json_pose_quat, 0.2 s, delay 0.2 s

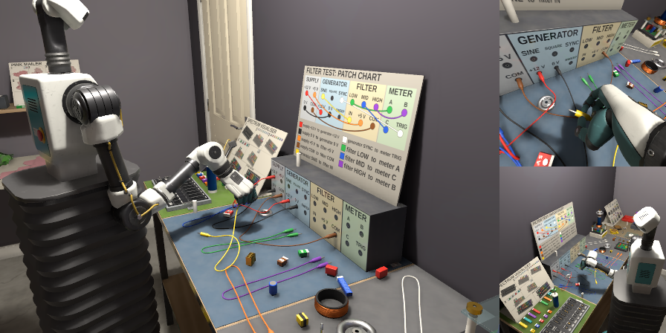R 432 -294 98, 31 25 -92, 27 -95 -17, 1, tips 18 35 106, 19 56 108, 6 45 63, -10 43 56, -22 42 51. Base. Camera -386 -1209 637, 64 70 -32, 73 -69 -3
{"arm": {"position": [0.432, -0.294, 0.098], "rotation": [0.109, -0.972, -0.122, -0.171], "gripper": 0.001, "thumb": [0.018, 0.035, 0.106], "index": [0.019, 0.056, 0.108], "middle": [0.006, 0.045, 0.063], "ring": [-0.010, 0.043, 0.056], "little": [-0.022, 0.042, 0.051]}, "base": [0.000, 0.000, 0.000]}

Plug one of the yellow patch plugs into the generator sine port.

{"arm": {"position": [0.506, -0.304, 0.129], "rotation": [0.128, -0.976, 0.024, -0.174], "gripper": 0.000, "thumb": [0.019, 0.044, 0.101], "index": [0.020, 0.048, 0.103]}}
